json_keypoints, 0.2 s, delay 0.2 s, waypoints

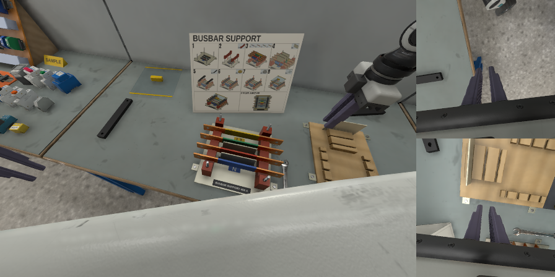R 379 -448 99, 0 0 -100, -92 38 0, 16. L 310 390 141, 0 0 -100, -92 39 0, 16. Base. Camera 138 -10 473, 52 -7 -85, -14 -99 0
{"right": {"points": [379.1, -447.8, 219.0, 395.3, -454.4, 98.9, 362.3, -440.8, 99.0]}, "left": {"points": [309.3, 390.5, 260.9, 293.2, 397.2, 140.9, 326.0, 383.5, 141.0]}, "base": [0.0, 0.0, 0.000]}

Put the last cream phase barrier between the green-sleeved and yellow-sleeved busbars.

{"right": {"points": [386.7, -546.5, 210.9, 403.1, -553.4, 90.9, 370.2, -539.7, 90.9]}, "left": {"points": [310.3, 389.8, 260.9, 293.4, 396.5, 141.0, 326.4, 383.3, 140.9]}, "base": [0.5, 0.1, -0.001]}
